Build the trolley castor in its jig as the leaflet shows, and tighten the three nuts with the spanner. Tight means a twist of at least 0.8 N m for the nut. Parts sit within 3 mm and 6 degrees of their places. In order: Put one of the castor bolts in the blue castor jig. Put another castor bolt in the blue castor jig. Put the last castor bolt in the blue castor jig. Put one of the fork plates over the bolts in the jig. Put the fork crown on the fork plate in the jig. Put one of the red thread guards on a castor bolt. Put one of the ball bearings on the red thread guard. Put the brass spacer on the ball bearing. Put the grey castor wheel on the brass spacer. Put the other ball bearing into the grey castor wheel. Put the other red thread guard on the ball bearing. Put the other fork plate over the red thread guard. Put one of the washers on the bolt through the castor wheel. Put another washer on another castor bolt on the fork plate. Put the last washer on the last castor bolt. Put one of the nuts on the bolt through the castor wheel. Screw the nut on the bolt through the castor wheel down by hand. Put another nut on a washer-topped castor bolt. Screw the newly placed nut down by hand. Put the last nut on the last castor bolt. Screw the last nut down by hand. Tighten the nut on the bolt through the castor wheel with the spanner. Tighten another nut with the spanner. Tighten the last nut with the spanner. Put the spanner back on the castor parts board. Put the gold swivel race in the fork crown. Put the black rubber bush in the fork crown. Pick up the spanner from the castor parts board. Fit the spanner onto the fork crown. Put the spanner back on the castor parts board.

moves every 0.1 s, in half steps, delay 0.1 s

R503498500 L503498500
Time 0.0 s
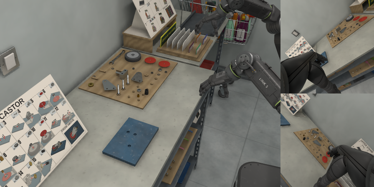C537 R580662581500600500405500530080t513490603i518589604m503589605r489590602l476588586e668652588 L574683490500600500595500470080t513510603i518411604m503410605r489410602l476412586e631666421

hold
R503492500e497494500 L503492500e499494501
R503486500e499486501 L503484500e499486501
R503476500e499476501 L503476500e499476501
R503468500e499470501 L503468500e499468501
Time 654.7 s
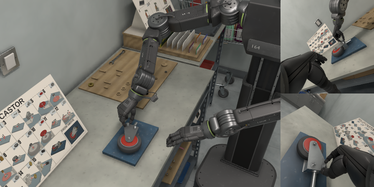C537 R486717482500600500421500439008t512525605i514554606m506538558r492534553l482533548e522644565 L537705441471596503595529490080t513510603i518411604m503410605r489410602l476412586e642645443

Rt492506500i507494500
Rt499508499i501493498
Rt507512498i496488496
Rt512515497i494485495
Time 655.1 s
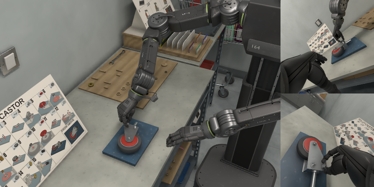C537 R486717482500600500421500439000t503531605i522547605m506538558r492534553l482533548e522644565 L537705441471596503595529490080t513510603i518411604m503410605r489410602l476412586e642645443

Rt513509498i495490497
Rt513509498
Rt512510497i496490495
Rt511513496
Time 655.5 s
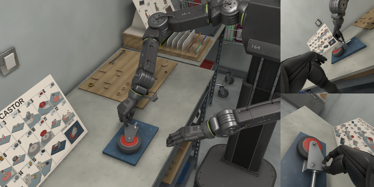C537 R486717482500600500421500439000t508530605i519547606m506538558r492534553l482533548e522644565 L537705441471596503595529490080t513510603i518411604m503410605r489410602l476412586e642645443

Rt510515494i498488494
Rt509516494i498486494
Rt508517493
hold
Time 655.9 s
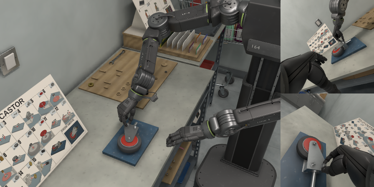C537 R486717482500600500421500439002t512529605i515549606m506538558r492534553l482533548e522644565 L537705441471596503595529490080t513510603i518411604m503410605r489410602l476412586e642645443

hold
Rt499500499i500501500
Rt498497499i500504500
Rt498496499i499505500
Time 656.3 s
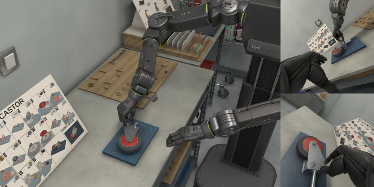C537 R486717482500600500421500439004t515528605i513550606m506538558r492534553l482533548e522644565 L537705441471596503595529490080t513510603i518411604m503410605r489410602l476412586e642645443

Rt497497500i501503500
Rt493500500i506501500
Rt489503500i509497500
Rt490505500i509495500
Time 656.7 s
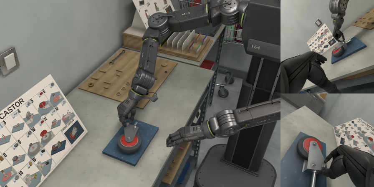C537 R486717482500600500421500439008t509525605i517554606m506538558r492534553l482533548e522644565 L537705441471596503595529490080t513510603i518411604m503410605r489410602l476412586e642645443

Rt496507500i504494500
Rt505510499i498490498
Rt511514497i494486495
Rt511514496i494486494
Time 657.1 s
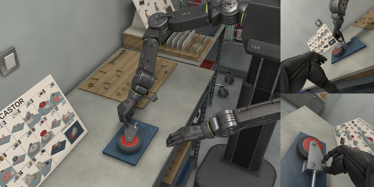C537 R486717482500600500421500439000t504533604i522546605m506538558r492534553l482533548e522644565 L537705441471596503595529490080t513510603i518411604m503410605r489410602l476412586e642645443

Rt513509498i496490496
Ri498490496
Rt513512497i499490496
Rt511514495i498488494
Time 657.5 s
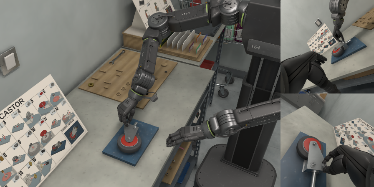C537 R486717482500600500421500439000t508530605i519547606m506538558r492534553l482533548e522644565 L537705441471596503595529490080t513510603i518411604m503410605r489410602l476412586e642645443

Rt510515494i497487494
Ri497485494
Rt508516494
Rt507517493
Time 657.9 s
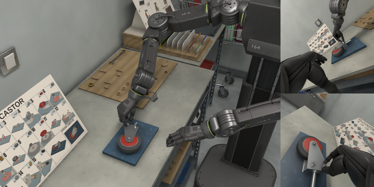C537 R486717482500600500421500439002t512529605i514549606m506538558r492534553l482533548e522644565 L537705441471596503595529490080t513510603i518411604m503410605r489410602l476412586e642645443

Rt505518493i503485494
Rt500498499i500502499
Rt499495500i499505500
Rt498496500i500504500
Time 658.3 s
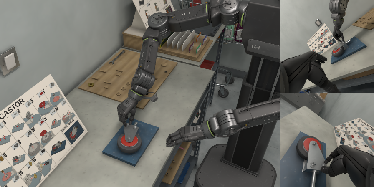C537 R486717482500600500421500439004t514528605i513551605m506538558r492534553l482533548e522644565 L537705441471596503595529490080t513510603i518411604m503410605r489410602l476412586e642645443

Rt495498500i504502500
Rt490502500i508499500
Rt489505500i509496500
Rt493506500i506495500
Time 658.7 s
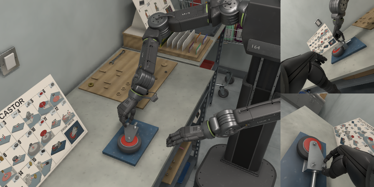C537 R486717482500600500421500439007t507526605i519553606m506538558r492534553l482533548e522644565 L537705441471596503595529490080t513510603i518411604m503410605r489410602l476412586e642645443

Rt501509499i500492499
Rt509513497i496487496
Rt512514496i494485494
Rt513509498i496490496
